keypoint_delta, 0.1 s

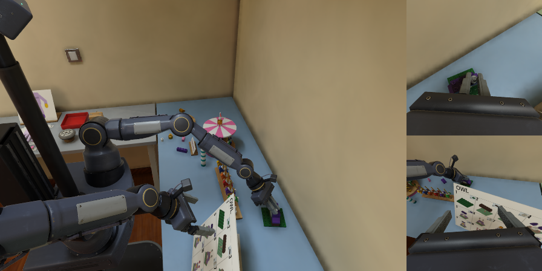R -11 649 453, 64 71 29, 41 0 -91, 110. L 296 897 652, 59 72 -36, -53 0 -85, 14. Base. Camera 987, -1 61 79, 100 1 0

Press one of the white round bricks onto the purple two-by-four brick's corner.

R500500500500500500500500500 L500503500507500512492500487 B500500500
